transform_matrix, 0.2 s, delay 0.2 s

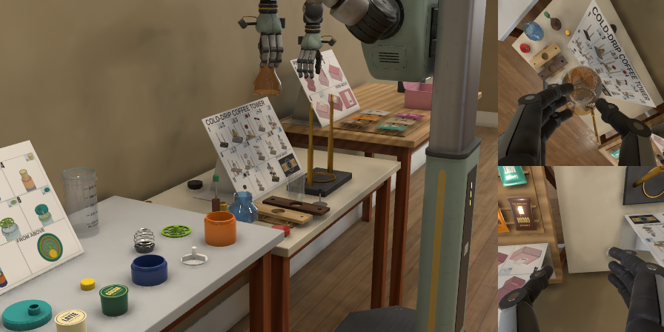R 516 -374 331, 0 0 -100, 0 100 0, 86, tips 0 -53 145, 23 51 147, 0 51 147, -23 51 147. L 446 113 436, 0 3 -100, 73 -68 -2, 43, tips 0 31 145, 23 -20 146, 0 -30 147, -23 -20 146. Base. Camera -563 1979 732, 48 -83 -29, -87 -50 -1
right matrix: -1.000 0.001 -0.003 0.516 0.001 1.000 0.003 -0.374 0.003 0.003 -1.000 0.331; gripper: 0.086; thumb: 0.000 -0.053 0.145; index: 0.023 0.051 0.147; middle: 0.000 0.051 0.147; ring: -0.023 0.051 0.147
left matrix: 0.680 0.733 0.004 0.446 0.733 -0.680 0.029 0.113 0.023 -0.017 -1.000 0.436; gripper: 0.043; thumb: 0.000 0.031 0.145; index: 0.023 -0.020 0.146; middle: 0.000 -0.030 0.147; ring: -0.023 -0.020 0.146
base: 0.000 0.000 0.000

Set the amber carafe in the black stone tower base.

right matrix: -1.000 0.001 -0.002 0.516 0.001 1.000 0.003 -0.374 0.002 0.003 -1.000 0.331; gripper: 0.087
left matrix: 0.647 0.762 0.001 0.383 0.762 -0.647 0.027 0.011 0.021 -0.016 -1.000 0.435; gripper: 0.029; thumb: 0.000 0.015 0.141; index: 0.023 -0.015 0.144; middle: 0.000 -0.013 0.143; ring: -0.023 -0.015 0.145
